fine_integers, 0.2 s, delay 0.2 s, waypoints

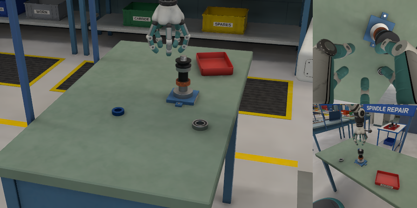R 611 -89 207, 1 0 -100, -87 50 -1, 69, tips 0 -42 147, 40 -13 147, 25 34 147, -25 34 147, -40 -13 147. Base. Camera 91 1225 724, 35 -81 -46, -92 -39 -2
61126,-8931,20682,-15730,27138,-86,6852,0,-4206,14693,4000,-1275,14673,2497,3427,14678,-2475,3433,14666,-4010,-1295,14658,0,0,0

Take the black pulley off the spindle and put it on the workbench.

57231,-13365,16498,-16097,27005,-41,6827,0,-4214,14710,3933,-1327,14673,2477,3418,14679,-2471,3492,14681,-4070,-1347,14640,-60,59,1
